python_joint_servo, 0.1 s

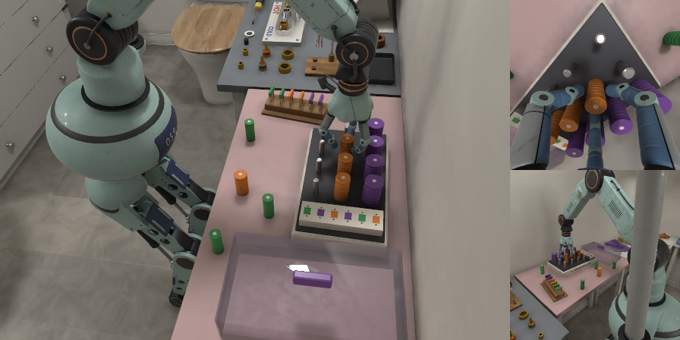R joints 6 36 92 0 44 -21, 528 -65 101, 1 -2 -100, 97 26 0, 38, tips 0 -27 146, 24 13 146, -24 14 147. Torso joints 278. Base. Camera 499 -810 814, -17 65 -74, 98 18 -7
arm.servo_j([0.110, 0.620, 1.604, -0.007, 0.775, -0.364])
arm.gripper.move(0.038)
arm.move_thumb(0.000, -0.027, 0.146)
arm.move_index(0.024, 0.013, 0.146)
arm.move_middle(-0.024, 0.014, 0.147)
torso.move(0.278)
base.move(0.000, 0.000, 0.000)

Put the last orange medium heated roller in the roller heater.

arm.servo_j([0.110, 0.601, 1.603, -0.007, 0.796, -0.364])
arm.gripper.move(0.041)
arm.move_thumb(0.000, -0.029, 0.146)
arm.move_index(0.025, 0.014, 0.146)
arm.move_middle(-0.025, 0.015, 0.147)
